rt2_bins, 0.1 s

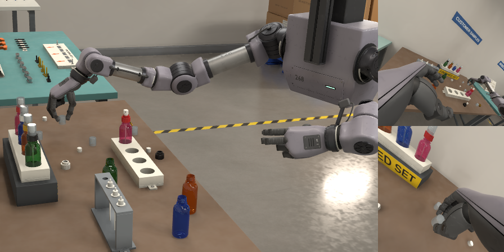R 638 -628 75, 0 -1 -100, 94 -34 1, 18, tips 15 30 125, 22 63 125, 5 62 125, -12 41 57, -27 38 53. L 501 203 251, -26 -90 -34, -96 27 0, 62, tips 15 -9 125, 24 -85 125, 5 -86 125, -11 -40 66, -27 -37 60. Base. Camera 1640 1089 787, -64 -69 -35, -74 67 5

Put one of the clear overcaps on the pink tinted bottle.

0 126 133 134 128 128 133 248 128 128 128 128 128 128 128 128 128 128 128 128 128 128 128 128 128 128 128 128 128 91 128 128 128 128 128 128 128 128 128 128 128 128 128 128 128 128 128 128
